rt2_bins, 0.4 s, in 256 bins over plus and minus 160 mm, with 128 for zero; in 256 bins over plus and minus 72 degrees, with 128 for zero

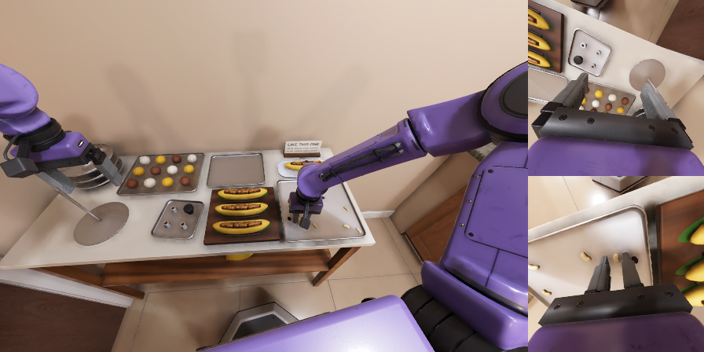R 394 -206 32, 0 1 -100, 26 97 1, 24. L 480 320 265, 0 0 -100, 0 100 0, 94. Base. Camera 127 -17 591, 65 -15 -74, -22 -98 0

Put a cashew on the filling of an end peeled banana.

0 128 128 120 128 128 128 190 128 128 128 128 128 128 0 128 128 128
